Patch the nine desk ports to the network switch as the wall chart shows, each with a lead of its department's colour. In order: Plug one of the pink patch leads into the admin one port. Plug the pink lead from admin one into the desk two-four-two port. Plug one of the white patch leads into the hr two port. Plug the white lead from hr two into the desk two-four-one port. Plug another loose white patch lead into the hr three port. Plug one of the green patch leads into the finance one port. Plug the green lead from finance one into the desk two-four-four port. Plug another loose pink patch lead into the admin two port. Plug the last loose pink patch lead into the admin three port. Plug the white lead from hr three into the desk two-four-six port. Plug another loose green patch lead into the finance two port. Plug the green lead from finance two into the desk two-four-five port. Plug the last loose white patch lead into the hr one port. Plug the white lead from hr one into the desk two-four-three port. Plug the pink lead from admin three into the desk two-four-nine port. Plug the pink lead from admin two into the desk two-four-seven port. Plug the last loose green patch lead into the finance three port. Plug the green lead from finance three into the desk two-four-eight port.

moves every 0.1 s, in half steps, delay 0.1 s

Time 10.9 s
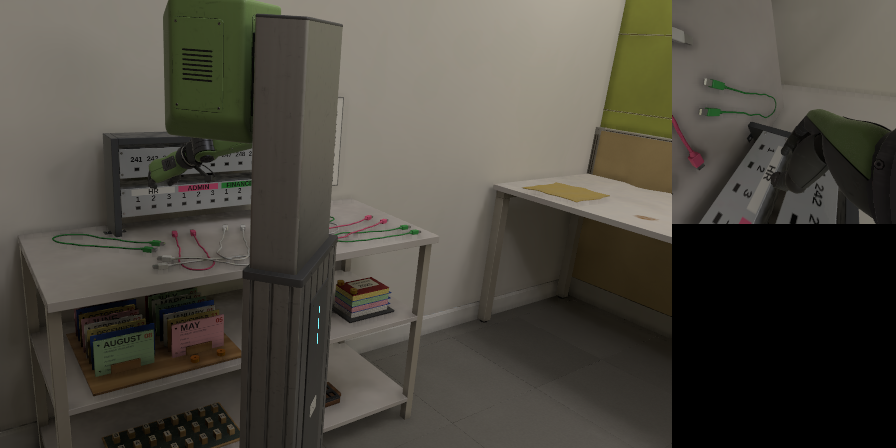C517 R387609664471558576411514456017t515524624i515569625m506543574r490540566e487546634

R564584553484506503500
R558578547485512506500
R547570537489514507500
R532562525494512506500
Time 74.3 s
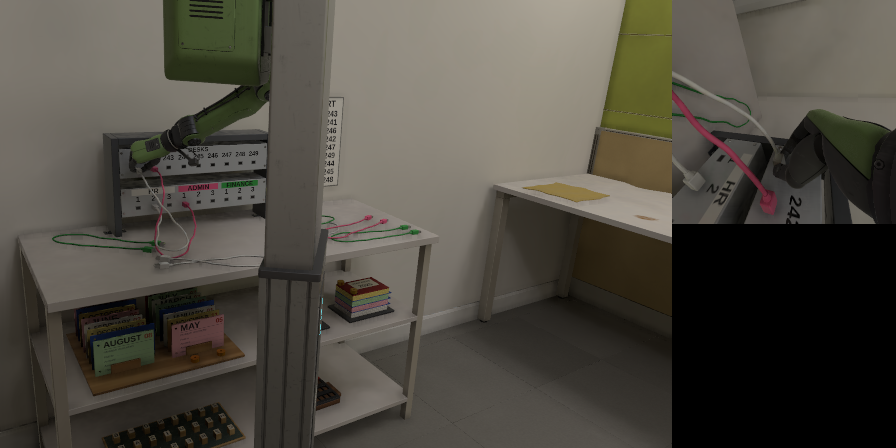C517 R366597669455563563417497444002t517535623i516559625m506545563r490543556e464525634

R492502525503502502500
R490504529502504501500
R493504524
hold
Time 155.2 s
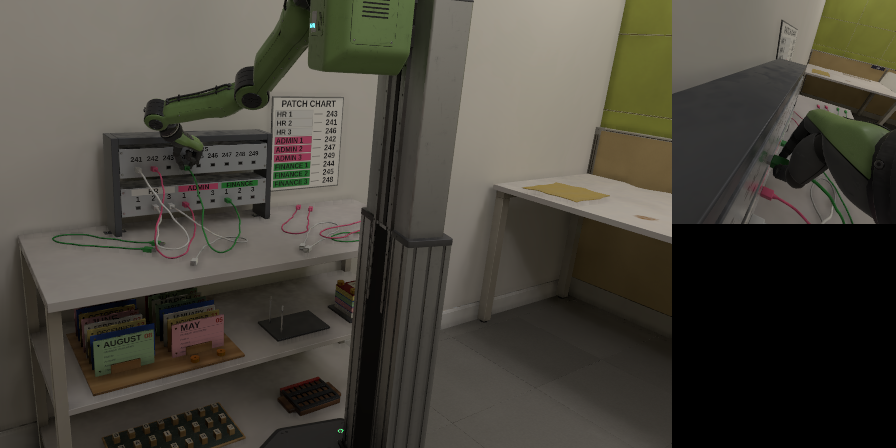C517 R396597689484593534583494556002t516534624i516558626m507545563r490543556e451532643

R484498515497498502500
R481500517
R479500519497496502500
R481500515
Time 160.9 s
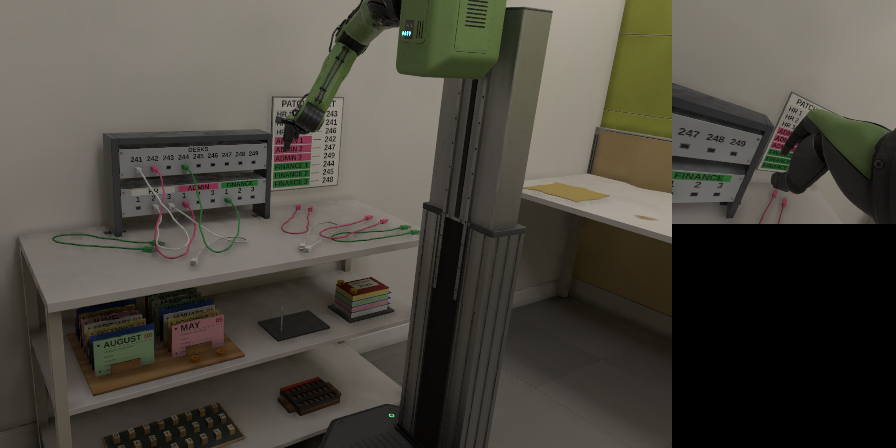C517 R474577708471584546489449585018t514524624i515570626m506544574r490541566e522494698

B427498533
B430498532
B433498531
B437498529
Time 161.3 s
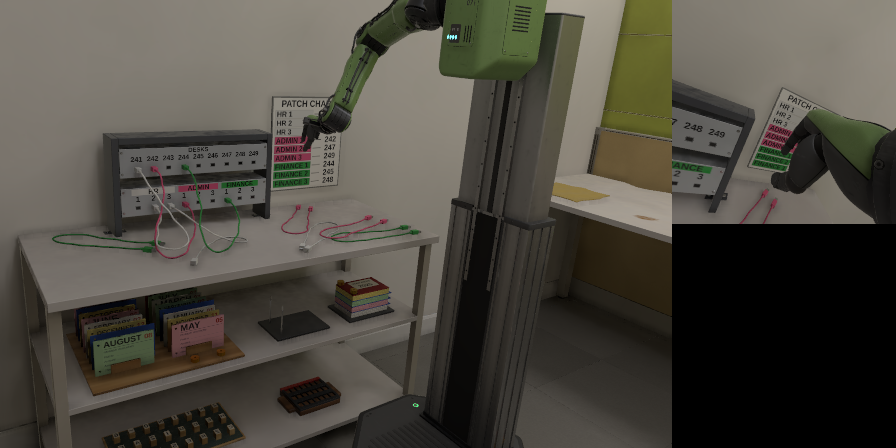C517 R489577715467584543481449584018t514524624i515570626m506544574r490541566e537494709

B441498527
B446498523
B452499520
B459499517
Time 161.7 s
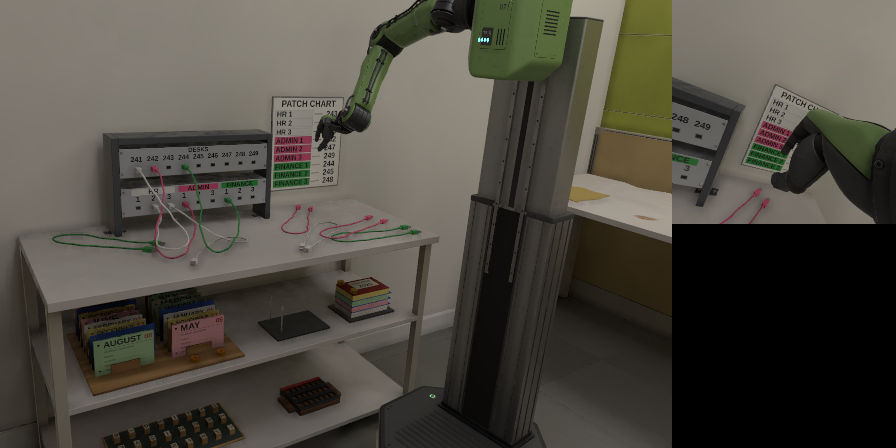C517 R498577719464584541476449583018t514524624i515570626m506544574r490541566e546494716

R500500500 B467499514
B476499511
B484499506
hold
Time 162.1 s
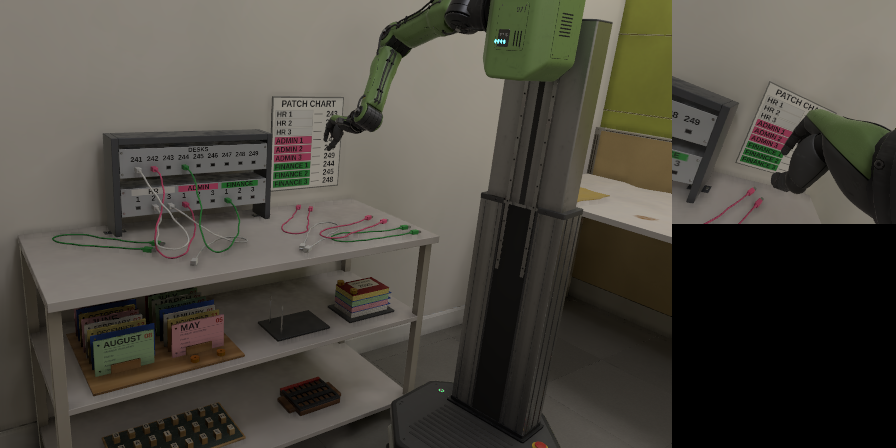C517 R505577723462584539472449582018t514524624i515570626m506544574r490541566e552494722

hold
hold
hold
hold
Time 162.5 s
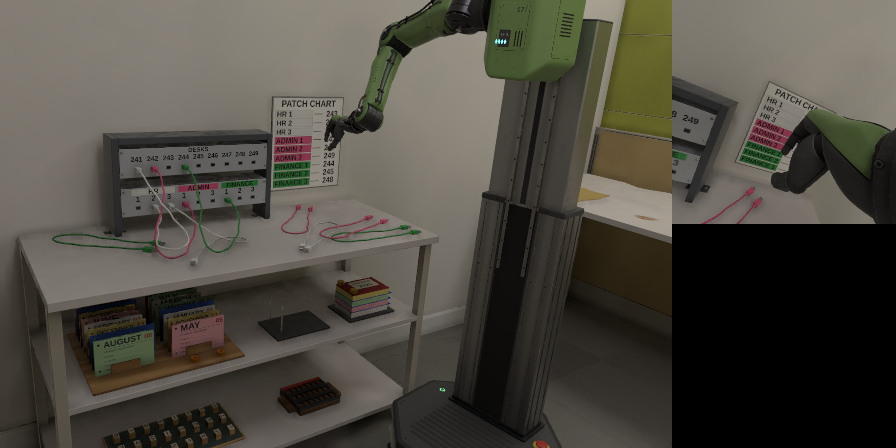C517 R505577723462584540472449581018t514524624i515570626m506544574r490541566e554494723

hold
B500500500
R500504500
R499512498e500512500
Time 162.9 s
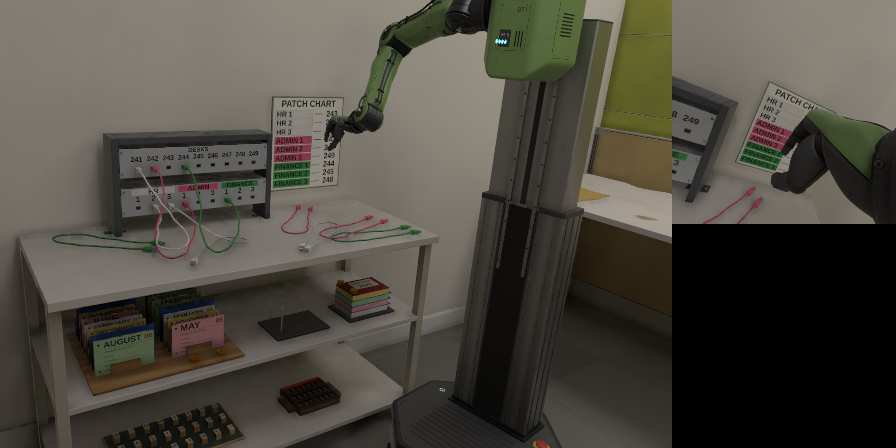C517 R505577724462584539472449581018t514524624i515570626m506544574r490541566e553494723

R499524498e498524501
R500534500e498536501
R500544500e502542499
R502552499e504550501
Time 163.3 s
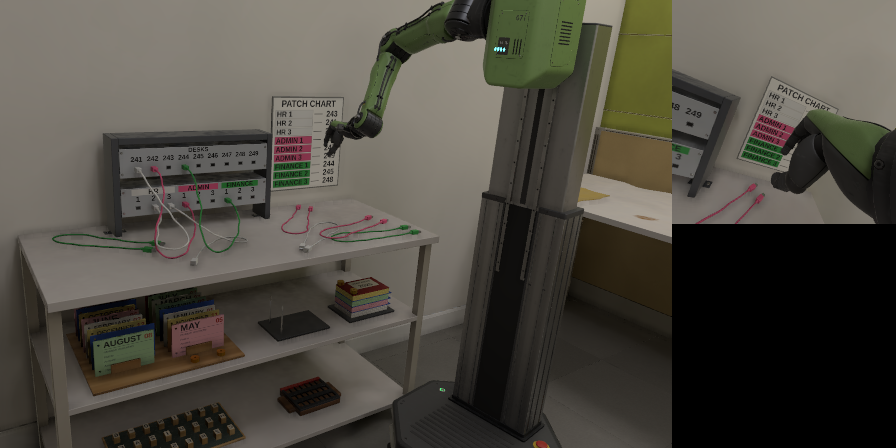C517 R505583724462584540472449581018t514524624i515570626m506544574r490541566e553499723

R501558498e506554500
R501554498e504552501
R499548498e500546500
R499548498e500546500
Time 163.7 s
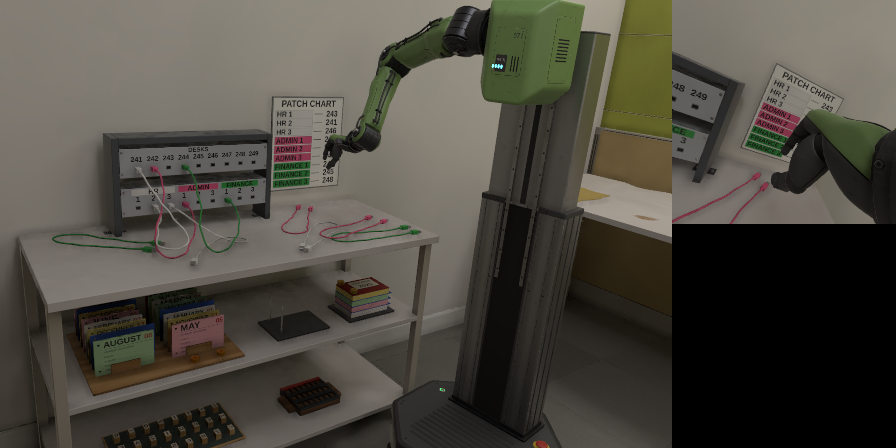C517 R505594724463584539472450582018t514524624i515570626m506544574r490541566e554509723

R499548498e500546500
R501548498e500546500
R501550498e502548499
R502550499e502546499
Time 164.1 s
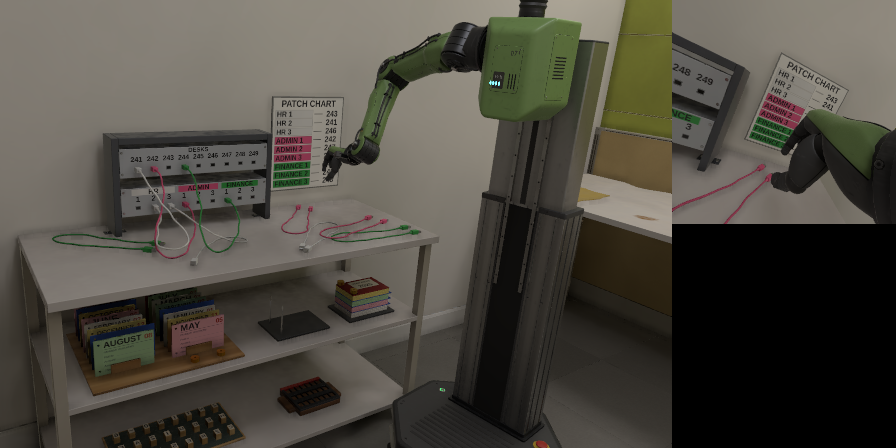C517 R505605723463584539472450582018t514524624i515570626m506544574r490541566e554522723

R502548499e500546500
R499548498e500546500
R499550498e502548499
R501550498e502548499
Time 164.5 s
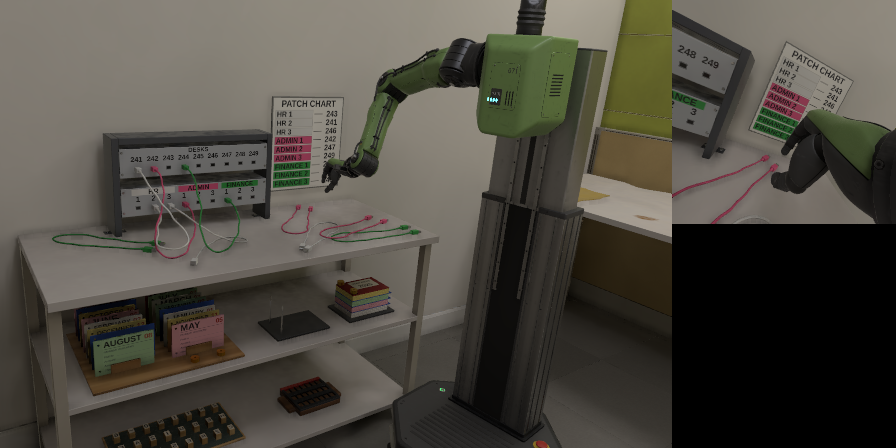C517 R505614723463584539472450582018t514524624i515570626m506544574r490541566e554529723

R502548499e500546500
R501548498e500546500
R499548498e500546500
R499544498e500544500
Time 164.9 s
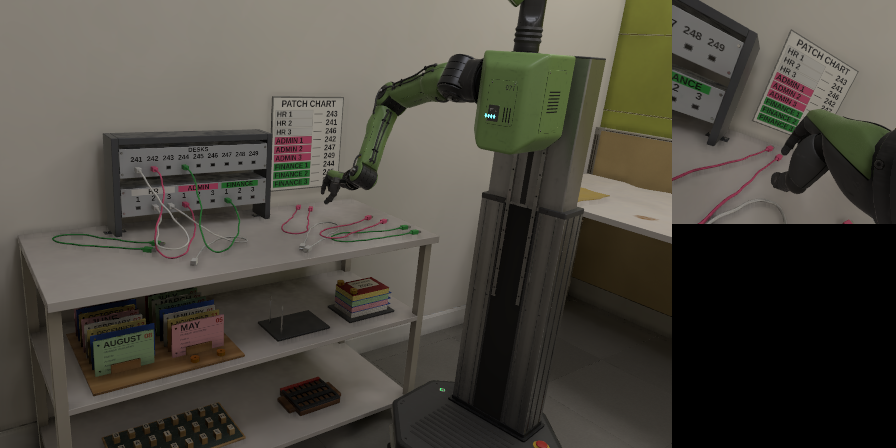C517 R505625723463584539472450582018t514524624i515570626m506544574r490541566e554542723

R500536500e494538500
R502526499e496528499
R502514499e498514501
hold
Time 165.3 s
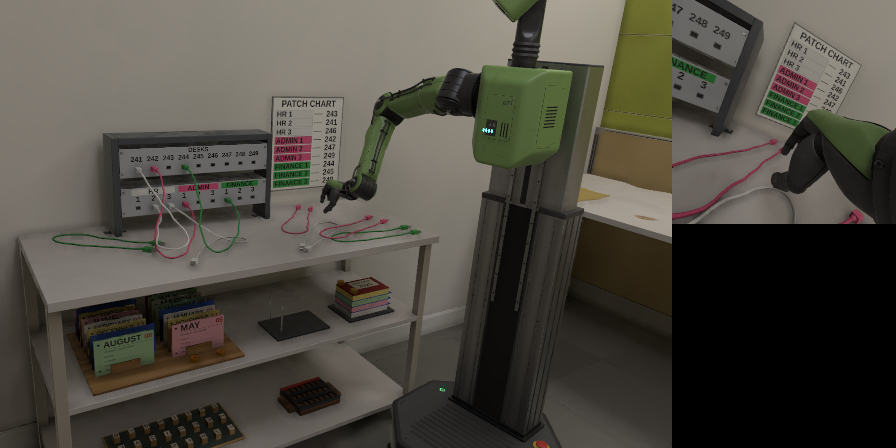C517 R505631723462584540472449581018t514524624i515570626m506544574r490541566e553547723

hold
hold
hold
R492500510506496492500
R487500522513490486500
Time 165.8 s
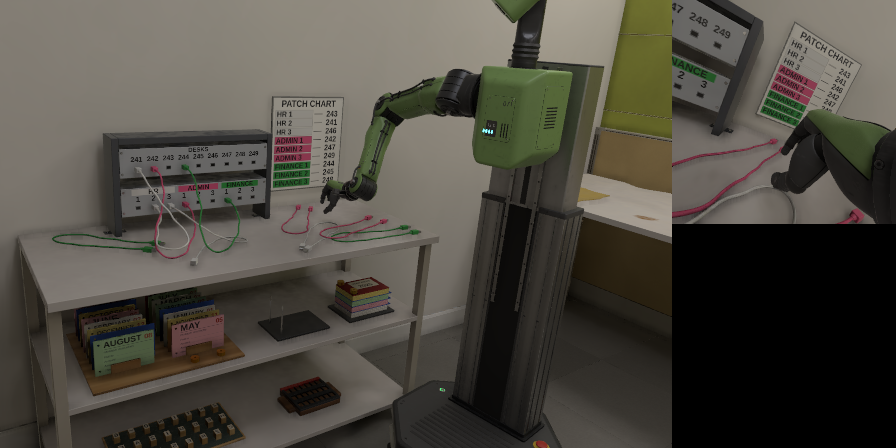C517 R505631723463584540472449581018t514524624i515570626m506544574r490541566e553548723

R479500532519486478500
R475500538524484473500
R470502545527482468500
R468500552530480465500
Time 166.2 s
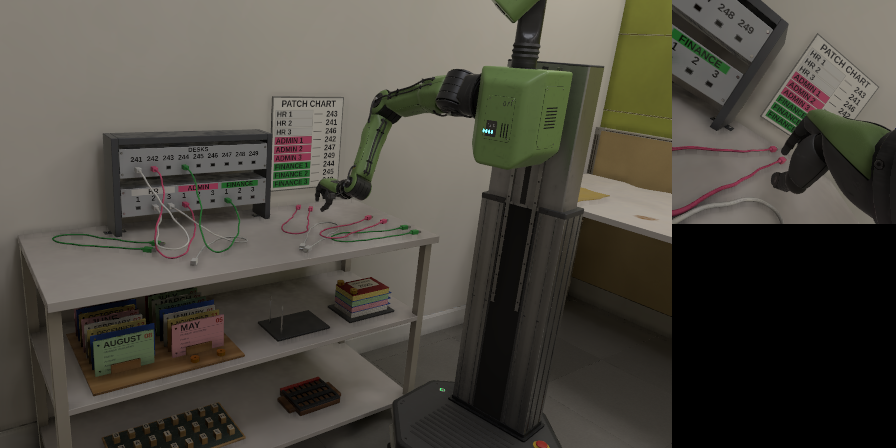C517 R500631731472583549455444569018t514524624i515570626m506544574r490541566e551546722

R467500554530480463500
R465500557529480461500
R463502557527480460500
R464500559525480460500
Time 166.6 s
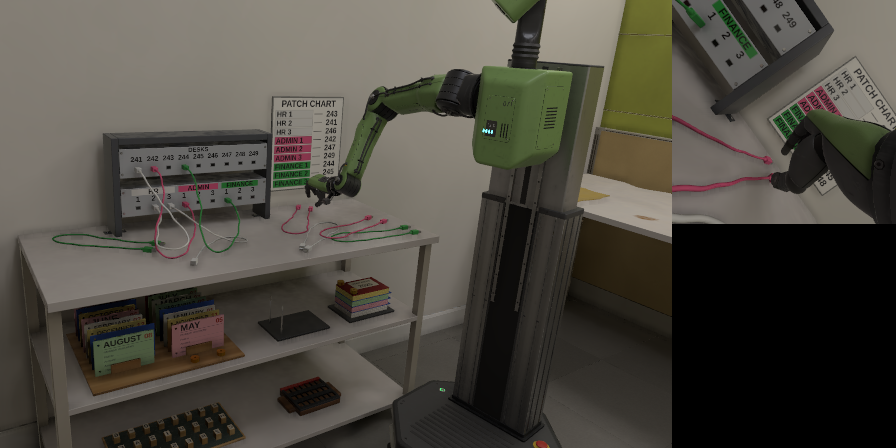C517 R494632744486577563430447549018t514524624i515570626m506544574r490541566e548543721

R465500557523478461500
R468500558522476459500
R468500558520474458500
R469500558516474459500
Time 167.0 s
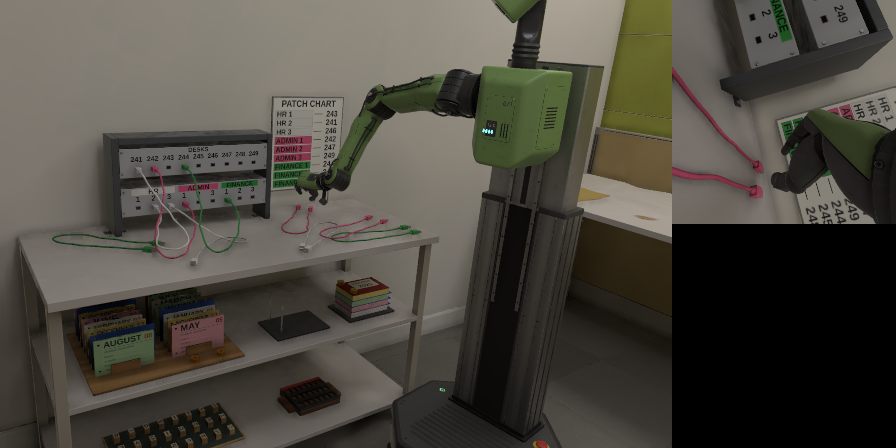C517 R486631758498567574409468526018t514524624i515570626m506544574r490541566e545542720

R471500555511474462500
R474502550507476465500
R481510538504486476500
R491518521500494485500
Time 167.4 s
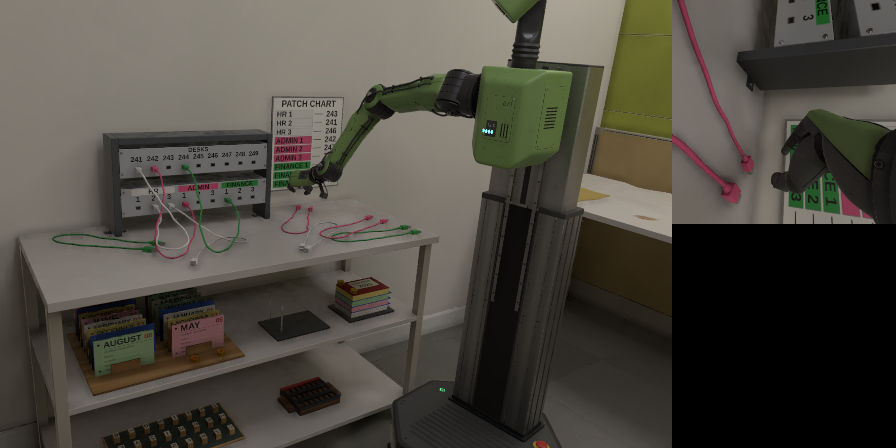C517 R481632768501562578401490510018t514524624i515570626m506544574r490541566e545541720

R498522507498498492500
R500518500499500496500
hold
R499502498
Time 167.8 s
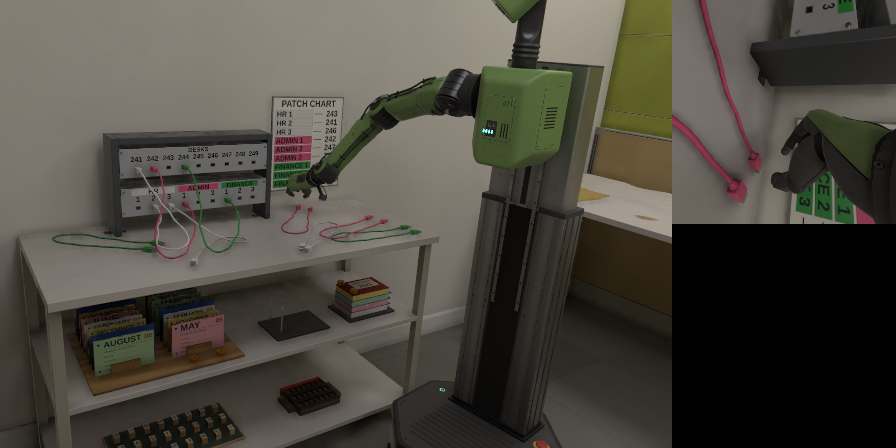C517 R481636770504563578401495509018t515524624i515570626m506544574r490541566e549549721

hold
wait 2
R497508503498502501500
R495522505498504499500i500498500
R496530507497504497500t500501500i500499500
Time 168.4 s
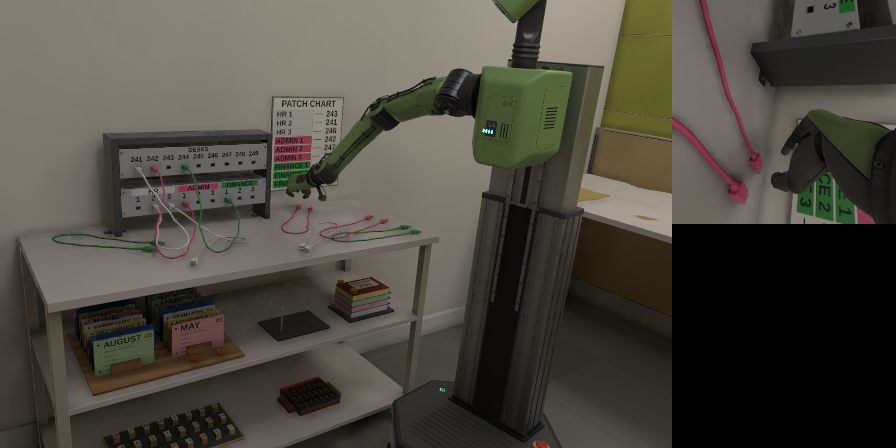C517 R480637770504563578401495510018t514524624i515570626m506544574r490541566e550551720

R498530507497504497500t501500500i500499500
R497528505497502497500t500501500i500499500
R500524500497502497500t501500500
R502518499t501505499i501494499m500500499r500500499
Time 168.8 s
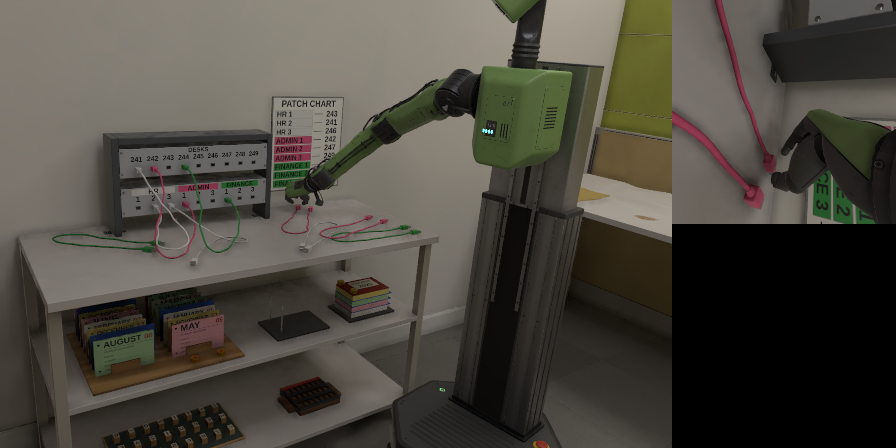C517 R480644772509565576401498513017t515525624i515568626m506544574r490541566e552563716

R500512500499500498500t500502500i500499500m499500500r500499500
R500506500t500504500i500495499m500500499r500500499
R499502498500500500500t499499500i499502500m500500501r500500501
Rt500499500
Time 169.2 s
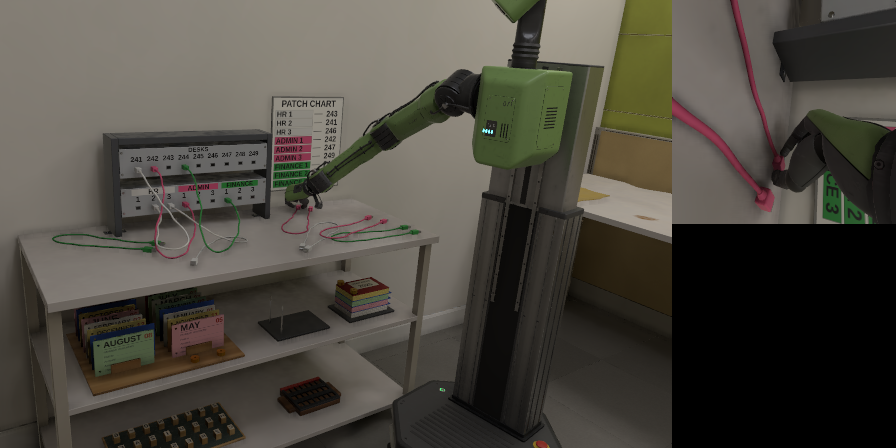C517 R480647771510565575401500513012t515527624i515565625m506544574r490540566e552566714

hold
Ri500501500
hold
R500498500t500504500i500496500
Rm500500499
Ri500496500
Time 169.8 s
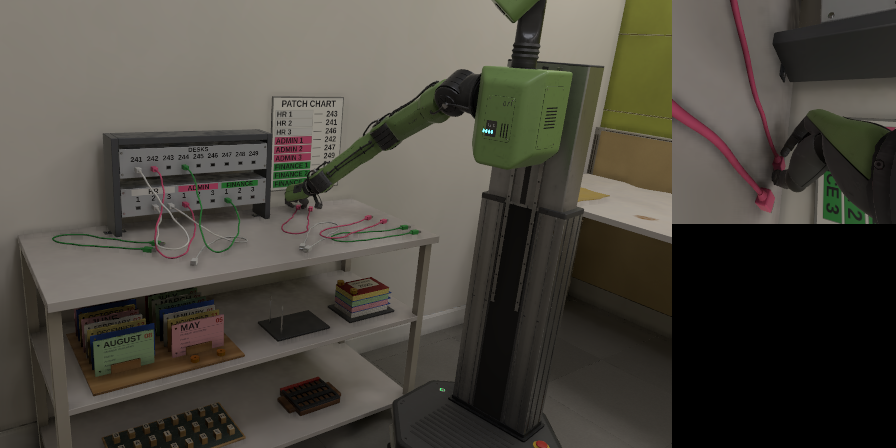C517 R480647771510565575401500513011t515529624i515565625m506544575r490540567e552565714

Rt500503500i501495500
Rt500503500
Rt500503500i501495500
Rt500499500i500499500
Rt501512496i502487495m500500499r500500498
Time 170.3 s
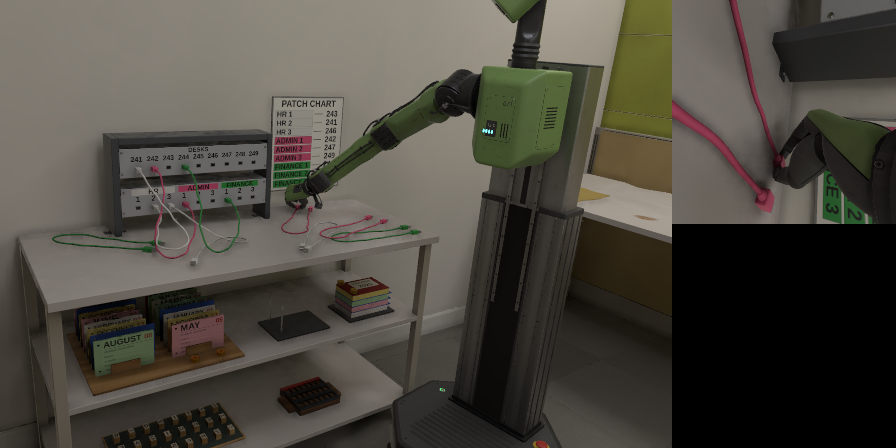C517 R480647771510565575401500513005t515532624i516561626m506544574r490540567e552565714

Rt502526490i504475488m500500497r500500497
Rt504534484i506468483r500500497
Rm500500497r500500497
Rt505533484m500500497r500500497
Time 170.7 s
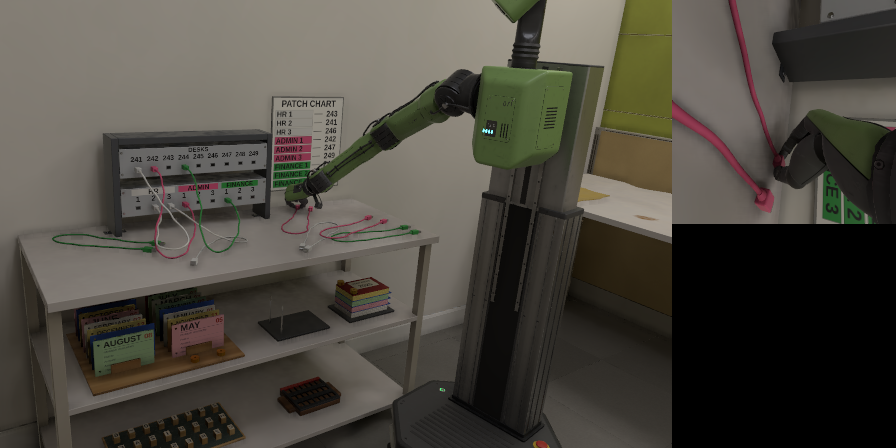C517 R480647771510565575401499513002t515534624i518558625m506544571r490540564e552565714

R500492500i506468483m500500497r500500497
R499480502503500503500m500500497r500500497
R499468502503498505500
R501466498503496505500t506532485m500500497r500501497
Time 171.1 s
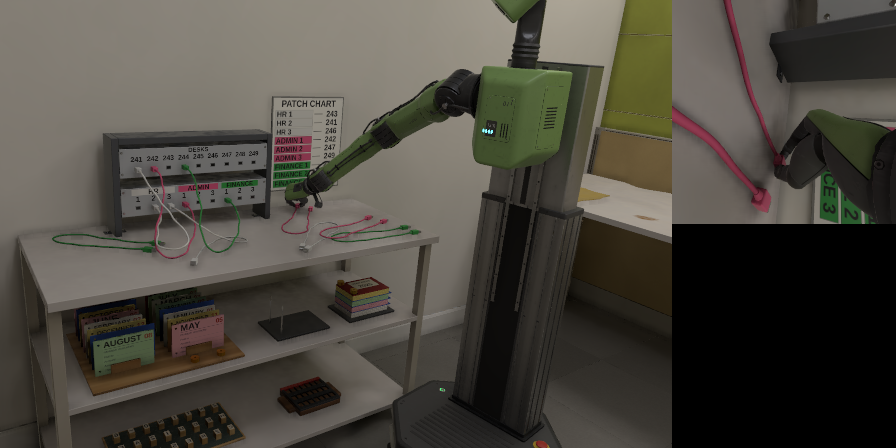C517 R480644772509565576401498513002t514534623i516559625m507544568r490540560e552561717

R502468493503496503500
R501478489m500500497r500501498
R502488491501498502500
Rm500501498r500501499
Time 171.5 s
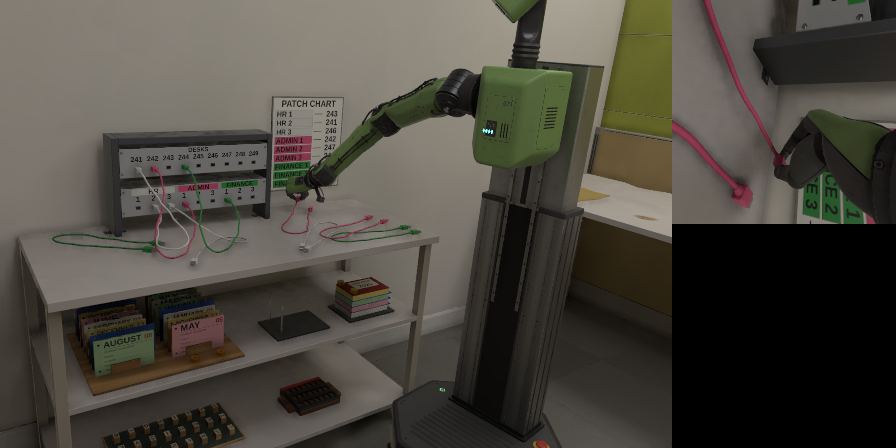C517 R480638770505563577401495511002t514534623i516559625m507544565r490541557e551554719

hold
hold
hold
R505496495509496494500
R508492490519492485500
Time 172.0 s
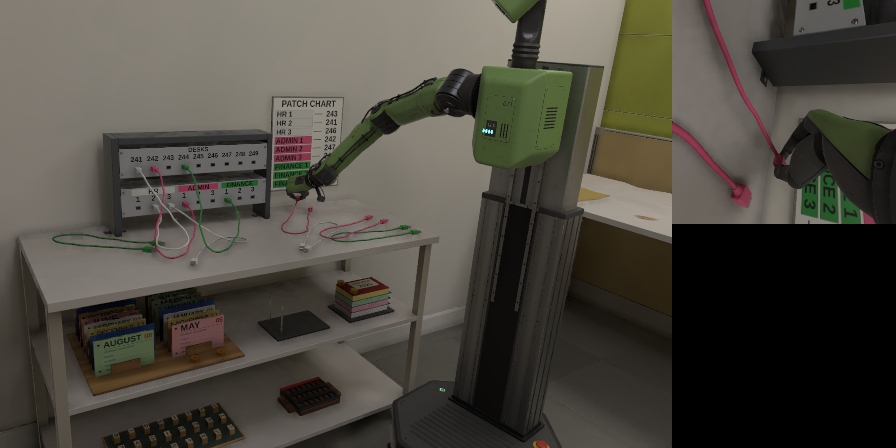C517 R480638770505563577401495510002t514534623i516559625m507545563r490542556e551553720

R509486485527490478500
R512484482533490475500
R515480478536488470500
R518478475538488465500
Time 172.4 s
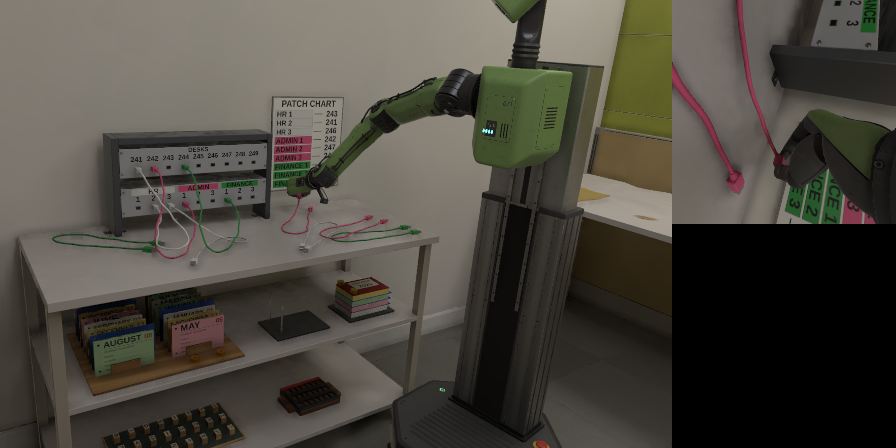C517 R482635768507548587400508504002t514534623i516559625m507545563r490542556e550552720

R518476475540490463500
R519474477539492461500
R521474476539492459500
R521474476538492457500
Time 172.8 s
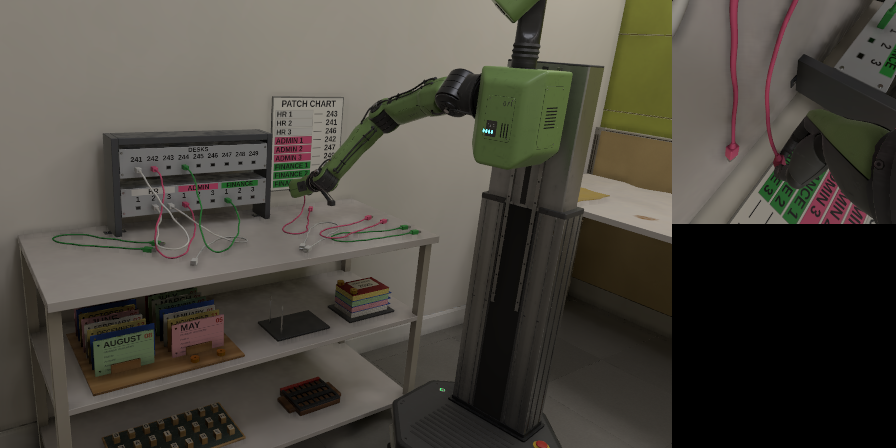C517 R486629763509519598406533502002t515534623i516559625m507545563r490542556e550552720

R521472476536494456500
R523472476536494456500
R523472477534494454500
R522472480532496455500t507532485r500501499
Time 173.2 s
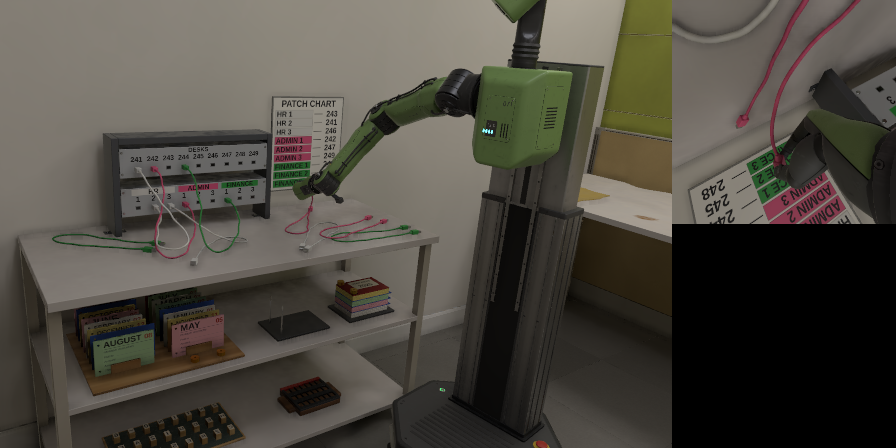C517 R490622758505491599420560510002t515534623i516559625m507545563r490542556e550554719

R518474481529498459500
R516478483524498465500
R513482488518498473500
R510486491513500478500
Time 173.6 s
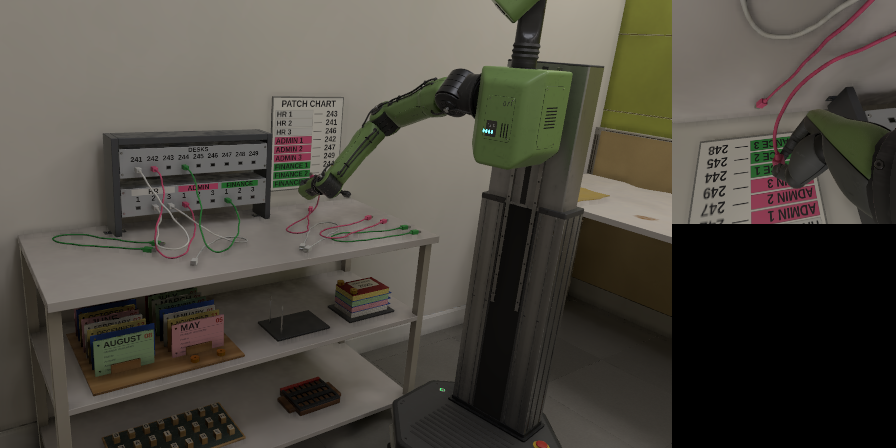C517 R493616754496471596441578522003t518534624i516558625m507545563r490543555e551554719

R505492495507500488500
Rt502532485
hold
hold
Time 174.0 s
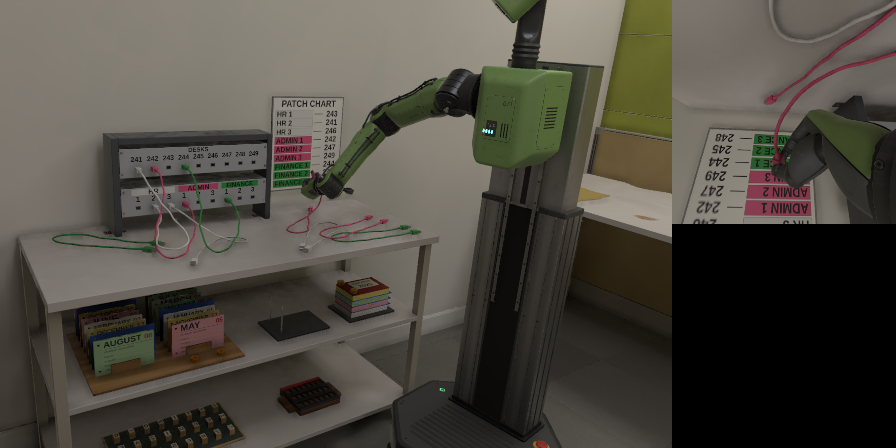C517 R495614752493465593449582526002t519534624i516558625m507545563r490543555e551555719

hold
B501500501
Rt501532484i507468482 B509500511
B524501528
R496500493 B539502546
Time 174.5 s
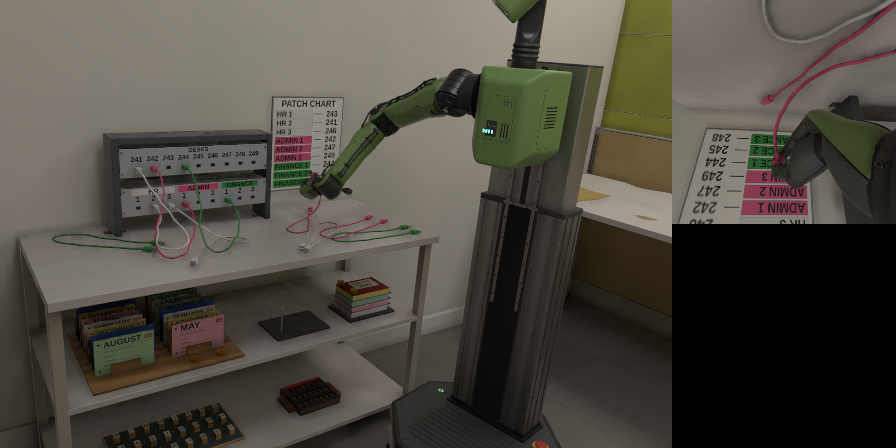C517 R491614749491466593448582525002t518534624i516558625m507545563r490543555e549555718

B547502555
R494498489t501531485i507467482 B547502554
B539502545
R507498505 B523501528
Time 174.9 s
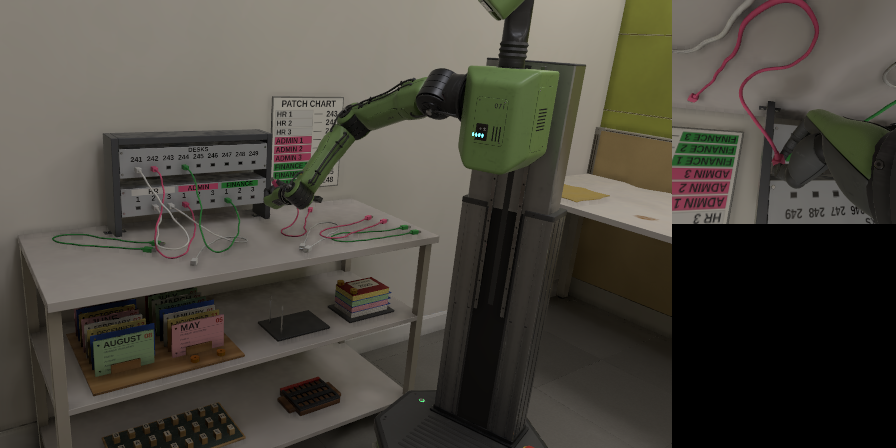C517 R460614710477465591445582517002t518534623i516559625m507545563r490543555e525555692

hold
R507500512
hold
hold
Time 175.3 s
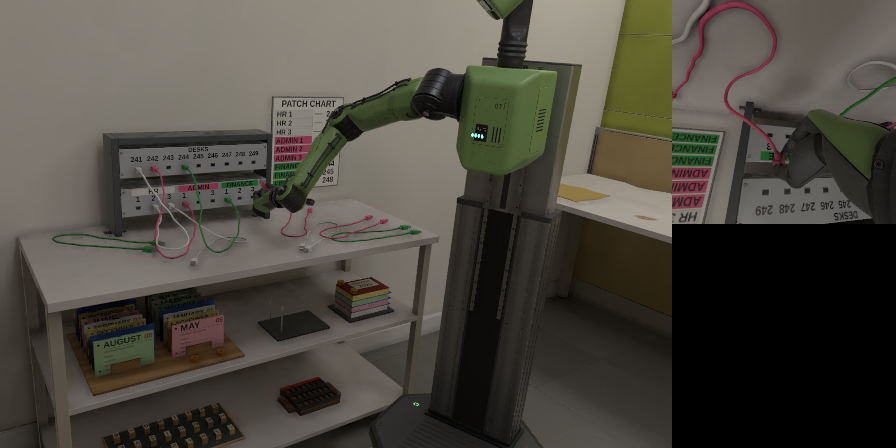C517 R456614704474465590444582516002t517534623i516559625m507545563r490543555e518555683

hold
Rt500531485
hold
hold
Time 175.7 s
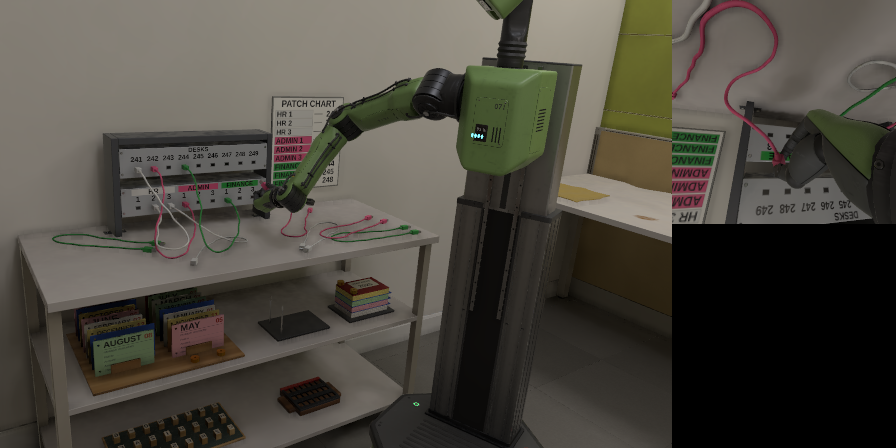C517 R456614704474465590444582516002t516535623i516559625m507545563r490543555e518555683

hold
hold
Rt507531486
R500502500
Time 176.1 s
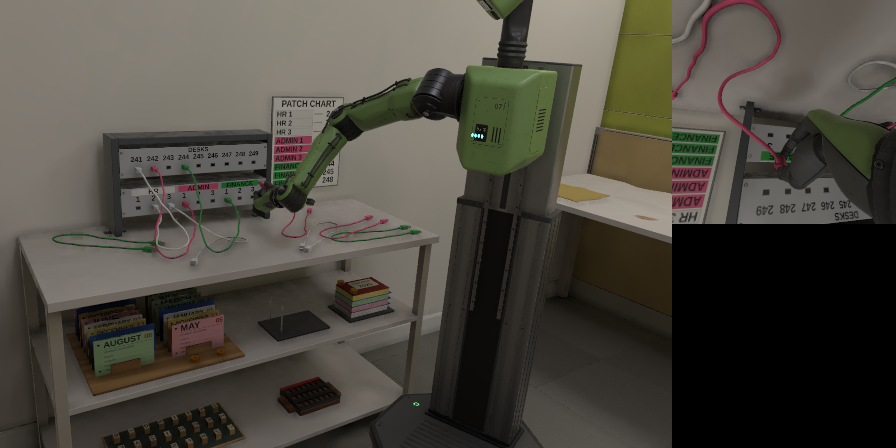C517 R456614704474465590444582516002t510535623i516558625m507545563r490543555e518555683

R500512500e500512500
R500520500t510531486e500520500
R500520500e500520500
hold
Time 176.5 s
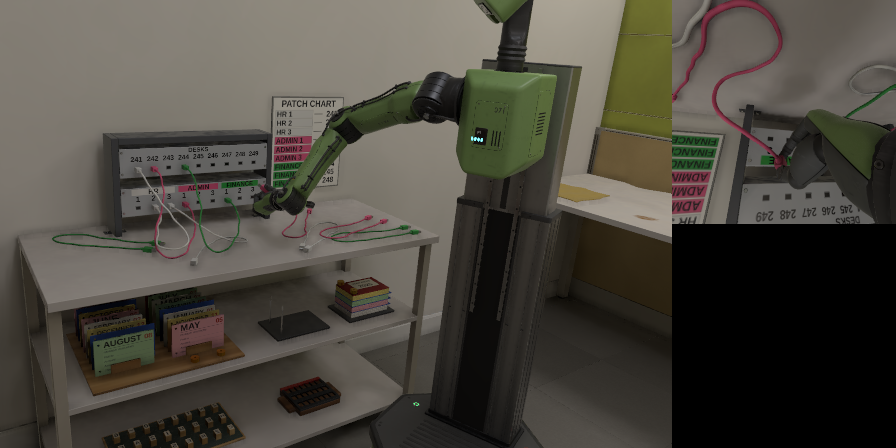C517 R456617704474465590444582515002t511535623i516558625m507545563r490543555e518557683

hold
hold
hold
hold
